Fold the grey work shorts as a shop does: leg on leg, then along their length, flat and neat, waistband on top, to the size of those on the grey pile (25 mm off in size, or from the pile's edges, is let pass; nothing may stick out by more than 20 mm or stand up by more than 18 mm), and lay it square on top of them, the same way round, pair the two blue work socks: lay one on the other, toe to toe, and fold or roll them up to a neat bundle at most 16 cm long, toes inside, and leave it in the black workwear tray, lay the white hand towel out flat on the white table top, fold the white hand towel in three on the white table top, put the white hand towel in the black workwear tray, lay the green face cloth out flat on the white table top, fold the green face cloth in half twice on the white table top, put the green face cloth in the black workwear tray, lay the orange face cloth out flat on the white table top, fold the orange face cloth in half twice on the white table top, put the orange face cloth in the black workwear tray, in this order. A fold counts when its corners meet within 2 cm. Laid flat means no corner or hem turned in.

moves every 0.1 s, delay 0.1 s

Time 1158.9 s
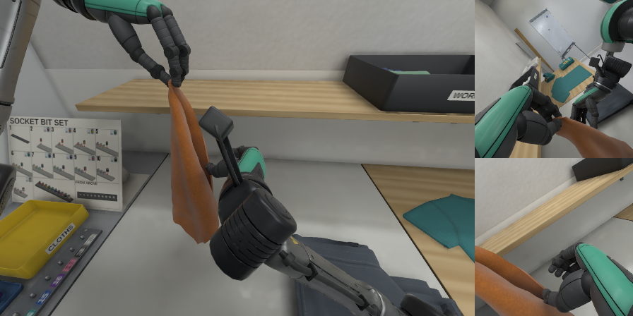C535 R488556331438542566573500569029t515525625i521568625m504569625r488569622l473571610e563591269 L471517333534594495407535514000t517455622i522443625m504448624r487450622l472447609e404544298 E508528

hold
hold
hold
hold
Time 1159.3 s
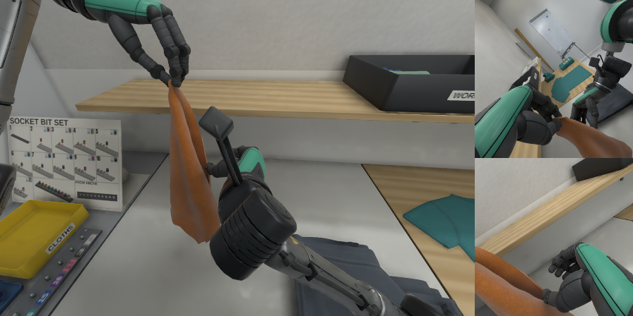C535 R488556331438542566573500569029t515525625i521568625m504569625r488569622l473571610e563591269 L471517333534594495407535514000t517455622i522443625m504448624r487450622l472447609e404544298 E508528

hold
hold
hold
hold
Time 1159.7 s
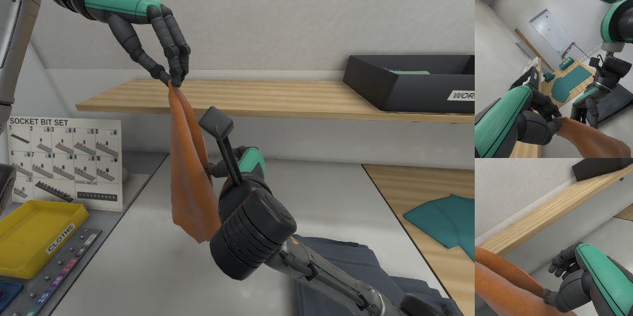C535 R488556331438542566573500569029t515525625i521568625m504569625r488569622l473571610e563591269 L471517333534594495407535514000t517455622i522443625m504448624r487450622l472447609e404544298 E508528

hold
hold
Re507493506
Re515483514
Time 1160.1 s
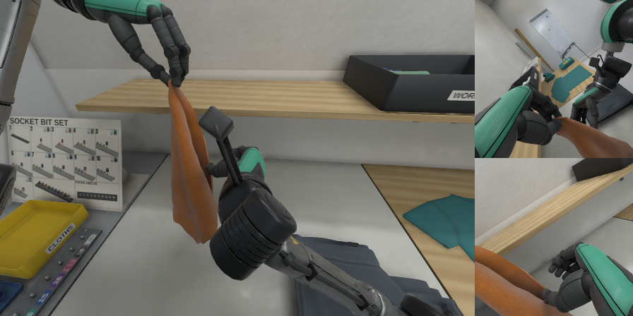C535 R488556331438542566573500569029t515525625i521568625m504569625r488569622l473571610e563591269 L471517333534594495407535514000t517455622i522443625m504448624r487450622l472447609e404544298 E508528

Re519476518
Re519474517
Re517474515
R500500499e511482510
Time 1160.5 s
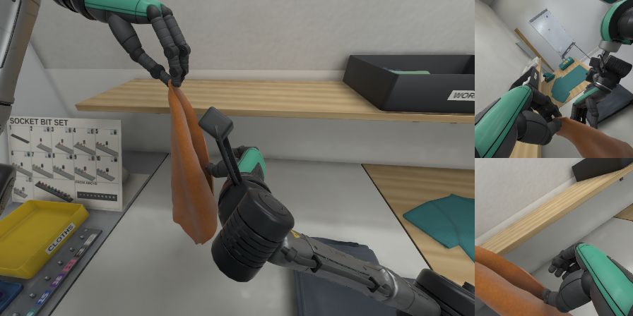C535 R488556331438542566573500568029t515525625i521568625m504569625r488569622l473571610e570582276 L471517333534594495407535514000t517455622i522443625m504448624r487450622l472447609e404544298 E508528

Re504493504
hold
hold
hold
